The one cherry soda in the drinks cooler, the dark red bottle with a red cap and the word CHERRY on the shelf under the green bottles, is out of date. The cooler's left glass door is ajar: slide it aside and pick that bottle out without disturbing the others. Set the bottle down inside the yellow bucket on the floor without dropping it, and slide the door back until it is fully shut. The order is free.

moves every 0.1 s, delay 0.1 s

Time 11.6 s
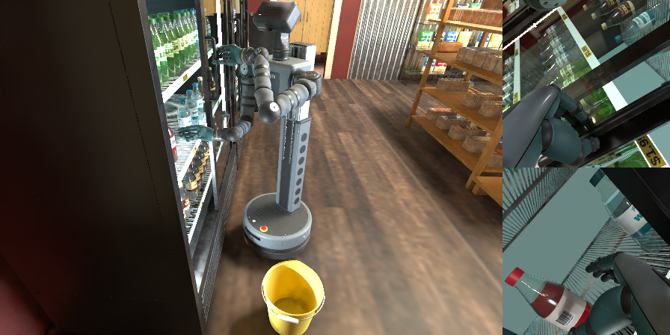C533 R428633530414506449449501586096t515491624i521602625m504603626r488602622l472602604e497643595 L464559560401512497503499400005t515470625i520450624m504450623r487450621l473449609e520588486

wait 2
R493501497
R485501493
R479501490
R475501487500500500500t500503500i500496500m500498500r500497500l500501500
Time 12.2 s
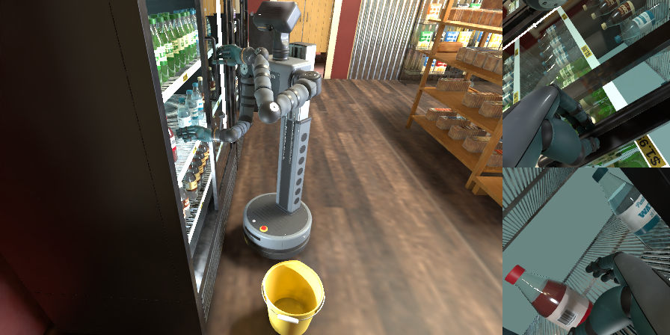C533 R424633528414506449449500586096t515491624i521602625m504603626r488602622l472602604e494642591 L464559560401512497503499400005t515470625i520450624m504450623r487450621l473449609e520588486

R473501486t500506500i500494500m500496500r500495500l500497502
R475502486i500495500m500496500l500497502e476490485
R481502490t500504500i500497500m500495500r500496500l500496502e475490489 Lr502505498l499501500
R486500494i500499500m500500499l500497502e484492492
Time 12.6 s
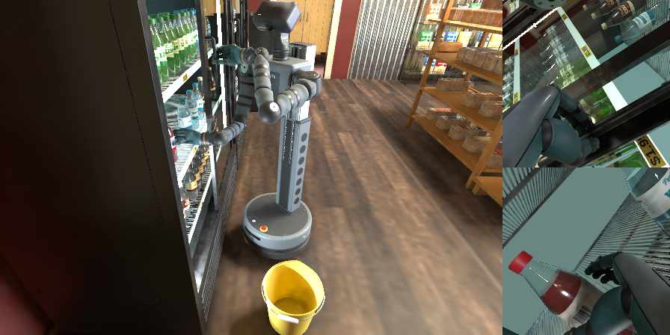C533 R412634521414506449449500586086t515497624i521596625m504599625r488598622l472599605e485638585 L464559560401512497503499400005t515470625i520450624m504450623r487450621l473449609e520588486

R493500498t500507501i500496501m500499500e493496495
R498500500500500500500t500500501i500499500m500498500
Rt500499500
Rt500500499i500500499m500497500r500497500
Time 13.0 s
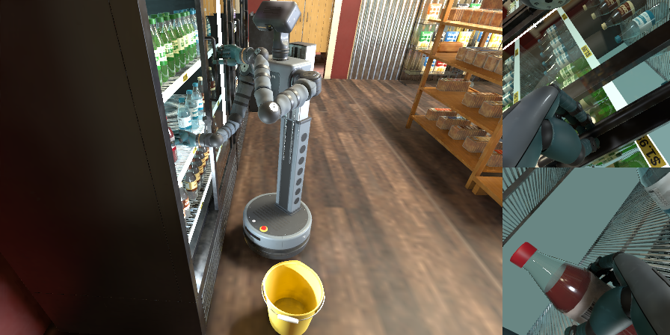C533 R410634520414506449449500586080t515500625i521594626m504597625r488596622l472596606e483637584 L464559560401512497503499400005t515470625i520450624m504450623r488450622l472449609e520588486

Rt500508499i500493500m500493500r500492500l500496502
Rt500510500i500488500m500488500r500488500l500493503 Lt503465485i499521488
Rt500512500i500487500m500488500r500488500l500492503
Rt500511500i500488500m500488500r500488500l501489501
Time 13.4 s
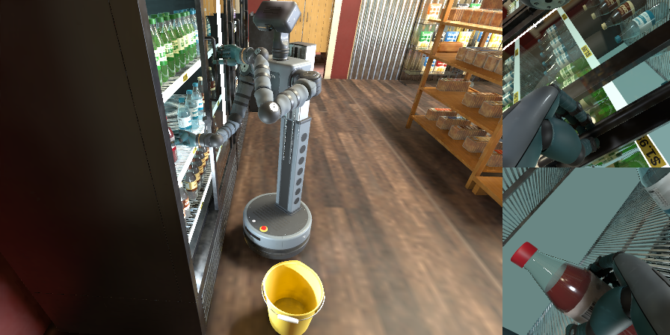C533 R410634520414506449449500586064t515507624i521585625m504587625r488587622l472591608e483637584 L464559560401512497503499400005t515470625i520450624m504450623r488450622l472449609e520588486

Rt500504500i500502500m500489500r500502500l501488500
Rt501512499i500495500m500499500r500499500l500494499
Rt502528496i500488499m500498499r500497499l499500500
Rt503539491i499481497m500494498l500499500
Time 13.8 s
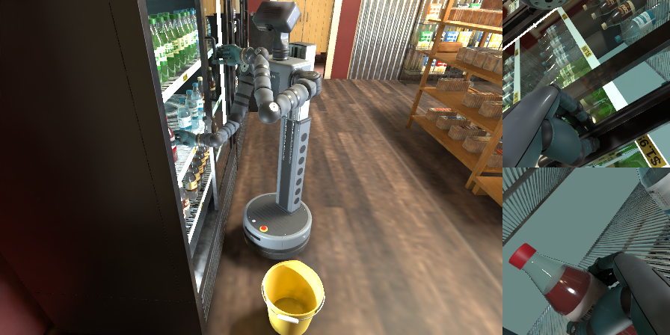C533 R410634520414506449449500586057t515510624i521582626m504582626r488585622l473582609e483637584 L464559560401512497503500400005t515470625i521450624m504450623r488450622l472449609e520588486

Rt502537492m500492498r500495500l500496501 Ll501501499
Rt502538490i499479496m500488497l500496500
hold
Rm500489498
R501499501t502538490r500495499l501496501
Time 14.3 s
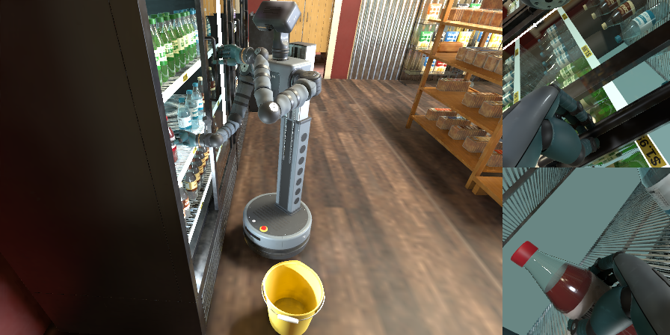C533 R409634520414506449449499586054t516512624i521580625m504581625r487584622l472582609e483637584 L464559560401512497503500400005t515470625i521450624m504450623r488451622l473449609e520588486

R504493500499499500500
R509486497499498500500
R519481492499495500500m501489498r501495500l501498500
R530482486500492500500
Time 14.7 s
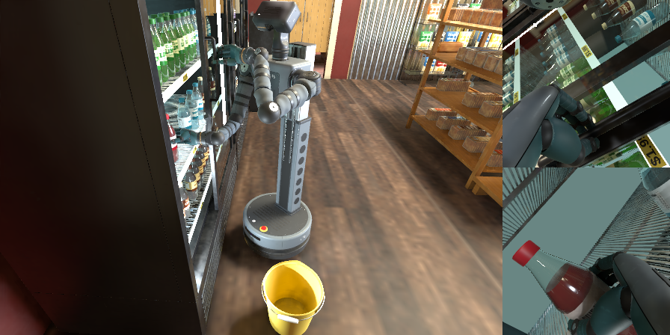C533 R414630518416506446446500584054t515512624i520580625m503581625r487583621l472581609e485638584 L464559560401512497503500400005t515470625i521450624m504450623r488451622l473449609e520588486

R538488482500489500500
R541493479499488501500e503502503
R543497478499487501500e501501502
R542499478500486500500e506502501
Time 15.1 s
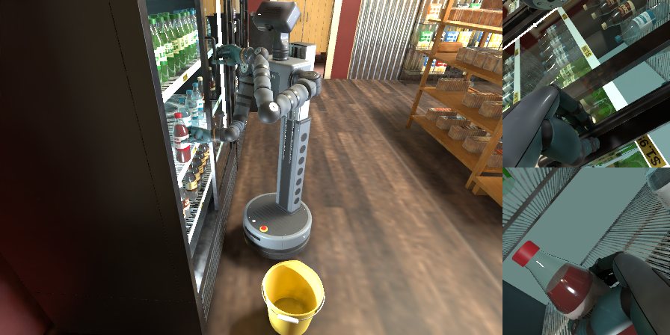C533 R432627508427506432431500573054t515512624i520580625m504581625r487584622l472582609e488640586 L464559560401512497503500400005t515470625i521450624m504450623r488451622l473449609e520588486

R541501477500484500500
R537503477500483500500 L498500500
R529505479500483500500 L498500493500499500500
R521507481500482500500 L497500483500498500500t504465486i498522487r500504498
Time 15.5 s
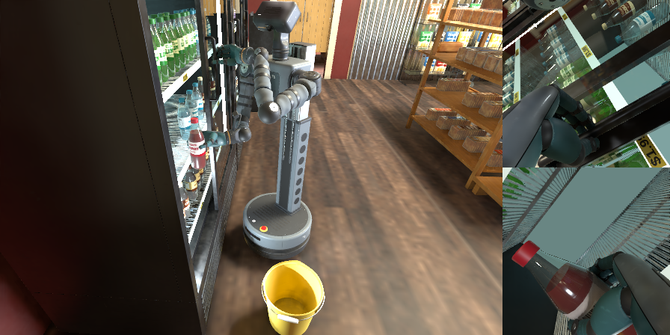C533 R449629497446506416416500554054t515512624i520580625m504581625r487584622l472582609e491641587 L464559560401512497503499400005t515469624i521450624m504450623r488450622l473449609e521588486

R515508482500482500500 L496500468501496500500
R513509482500482500500t501538490l502497500 L495500455501495500500t503467487r501505497
R521509481500482500500e489499507 L494500444501494500500
R532509481500483500500e498500504 L494500439501493499500
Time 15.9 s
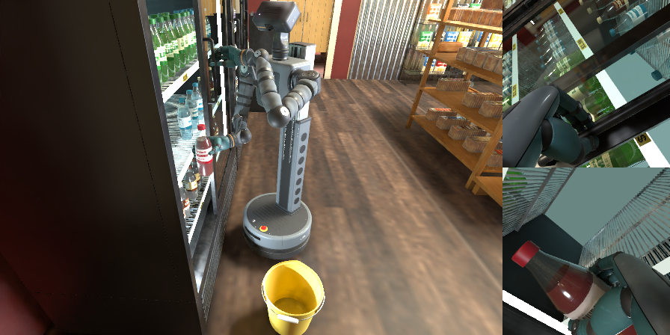C533 R457633489471506404404500529054t514512624i520580625m504581625r487584622l472582609e487641591 L463559544401512493507499400004t515468624i521449624m504449623r488449622l473448609e533592478

R536506484500486500500e507502501 L494500439501493499500
R533503489500490500500 L495500441501493500500
R525501493500494501500 L495500443501493500500
R517500496501496501500 L495500443500493500500
